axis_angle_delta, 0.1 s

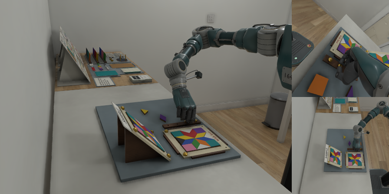R 387 -195 842, 1 0 -100, 1 100 0, 2, tips 18 33 107, 18 57 109, 7 43 72, -10 40 63, -21 39 57. Base. Camera 832 563 1287, -31 -88 -37, -94 33 2

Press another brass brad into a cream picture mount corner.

position: -0.2 0.5 1.3; gripper: 0.0; thumb: 0.0 0.3 -0.2; index: 0.1 -0.5 -0.2; middle: 0.0 0.0 -0.3; ring: 0.0 0.0 -0.2; little: 0.1 0.1 -0.2
base: 0.0 0.0 0.0
